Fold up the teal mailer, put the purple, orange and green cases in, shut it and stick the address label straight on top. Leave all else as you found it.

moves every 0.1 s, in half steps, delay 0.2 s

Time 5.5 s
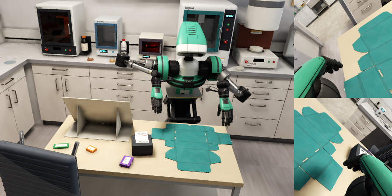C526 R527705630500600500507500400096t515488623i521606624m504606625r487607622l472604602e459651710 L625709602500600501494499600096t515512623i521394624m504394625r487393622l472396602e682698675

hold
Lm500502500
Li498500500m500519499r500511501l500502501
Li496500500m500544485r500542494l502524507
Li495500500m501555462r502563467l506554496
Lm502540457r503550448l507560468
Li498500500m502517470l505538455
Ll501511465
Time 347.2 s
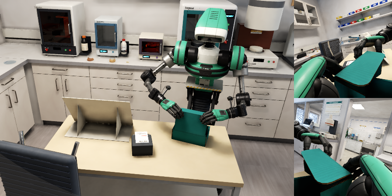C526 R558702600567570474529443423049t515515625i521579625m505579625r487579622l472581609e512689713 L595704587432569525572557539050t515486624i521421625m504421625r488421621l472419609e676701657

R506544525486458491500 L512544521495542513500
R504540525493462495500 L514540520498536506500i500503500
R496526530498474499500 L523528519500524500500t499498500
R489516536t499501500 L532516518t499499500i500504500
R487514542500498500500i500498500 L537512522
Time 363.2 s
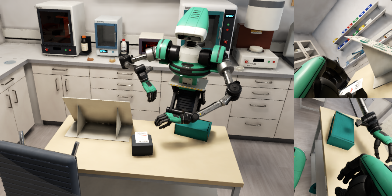C526 R514700652496599516574514435013t515532625i521561626m504561626r487562622l472563609e465662735 L526713586425565488564576510030t515475624i521430625m504431625r488430621l473428609e647672629

hold
hold
hold
L489514500t500499500i500501500m500502500r500502500l500502500
L472530501t500497500m500501500
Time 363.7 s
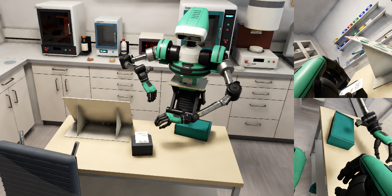C526 R513700652496599516574514435013t515532625i521561626m504561626r487562622l472563609e465662735 L525713586425565488564576510030t515475624i521430625m504431625r488430621l473428609e647672629

L461538501500502500500t501488498i500506499m500503500r500502500l500502500
L462536499t500500501i500501500m500500501
L460532498t501492498i500505499m500503499
L459526496500502500500t499505501i500499501m500501500
L455516495
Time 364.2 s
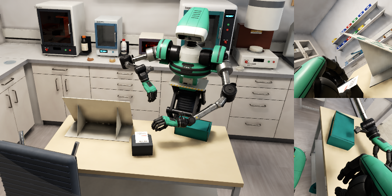C526 R514700652496599516574514435013t515532625i521561626m504561626r487562622l472563609e465663735 L518721586424565489564576510022t515470624i521434625m504432626r488432621l473430609e635677630

L455508495m500499501
L462506495497500501500m500499500
L474504495
L486502497500500500500
hold
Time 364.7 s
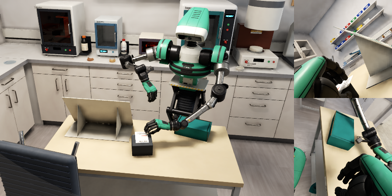C526 R514700652496599516574514435013t515532625i521561626m504561626r487562622l472563609e465663735 L508724585424564490563577508025t515473624i521433626m504433625r488432621l473430609e620677633

hold
hold
L497500501t500498500i500504500m500503500r500502500l500503500
L496500501t500495500i500506500m500505500r500504500l500505500
Li500506500r500504500l500505500
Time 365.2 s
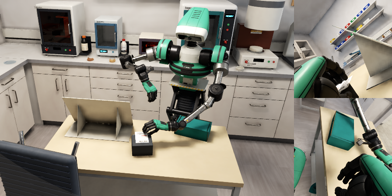C526 R514700652496599516574514435013t515532625i521561626m504561626r487562622l472563609e465663735 L506725584424564490564577509025t515473624i521433626m504433625r488432621l473430609e619677633

Lt500496500i500506500m500505500r500504500l500505500
Lt500496500i500506500m500505500r500504500l500505500
Lt500496500i500507499m500505500r500504500l500505500
Lt500496500i500507499m500505500r500504500l500505500
L500498500t500496500i500506500m500505500r500504500l500505500
